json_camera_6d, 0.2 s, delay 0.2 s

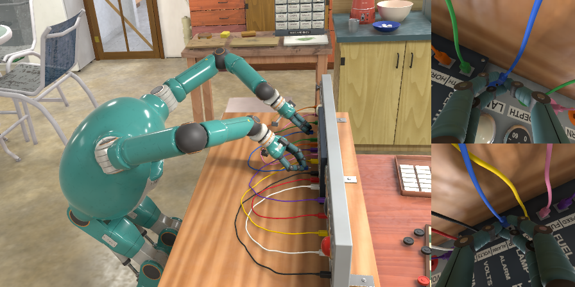R 301 78 1577, 78 59 20, 38 -70 60, 0, tips 0 -10 145, 12 13 147, -12 -1 143. L 371 -59 1814, 76 63 16, -4 -20 98, 0, tips 0 9 145, 12 -14 148, -12 0 143. Base. Camera 1717, -8 -88 -47
{"right": {"position": [0.301, 0.078, 1.577], "rotation": [-0.500, 0.393, 0.772, 0.377, -0.704, 0.603], "gripper": 0.000, "thumb": [0.000, -0.010, 0.145], "index": [0.012, 0.013, 0.147], "middle": [-0.012, -0.001, 0.143]}, "left": {"position": [0.371, -0.059, 1.814], "rotation": [-0.651, 0.749, 0.124, -0.045, -0.201, 0.979], "gripper": 0.000, "thumb": [0.000, 0.009, 0.145], "index": [0.012, -0.014, 0.148], "middle": [-0.012, 0.000, 0.143]}, "base": [0.000, 0.000, 0.000]}

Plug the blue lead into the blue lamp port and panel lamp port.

{"right": {"position": [0.318, 0.076, 1.571], "rotation": [-0.506, 0.373, 0.778, 0.402, -0.696, 0.595], "gripper": 0.000, "thumb": [0.000, -0.004, 0.142], "index": [0.012, 0.001, 0.142], "middle": [-0.012, -0.001, 0.143]}, "left": {"position": [0.389, -0.062, 1.811], "rotation": [-0.653, 0.747, 0.121, -0.046, -0.199, 0.979], "gripper": 0.000, "thumb": [0.000, 0.002, 0.142], "index": [0.012, 0.001, 0.142], "middle": [-0.012, 0.001, 0.143]}, "base": [0.000, 0.000, 0.000]}
